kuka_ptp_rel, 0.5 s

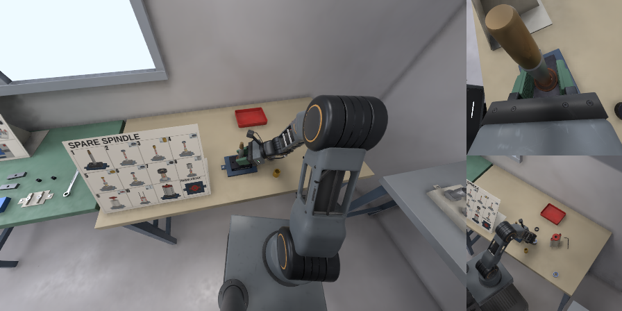R joints -2 27 126 76 63 31, 415 177 65, -2 86 -50, 100 3 0, 41. Torso joints 465. Base. Head 5 54. Camera 13 173 633, 58 5 -81, 9 -100 0

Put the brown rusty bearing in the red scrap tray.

PTP_REL {A1 0.03, A2 -7.27, A3 -0.02, A4 -3.40, A5 2.03, A6 7.77}
GRIP(31.9)
